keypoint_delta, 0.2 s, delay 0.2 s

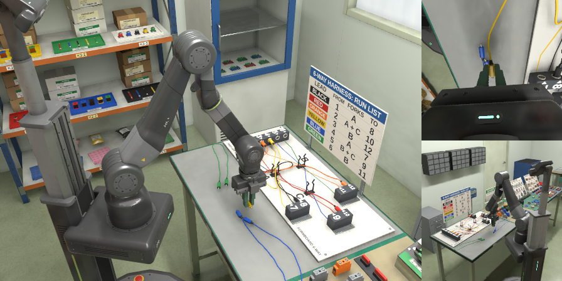R 95 980 1041, 0 100 0, 92 0 38, 13. Base. Camera 1054, -2 56 83, 100 4 0

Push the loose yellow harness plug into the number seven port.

R576513525513500505490500495 B500500500
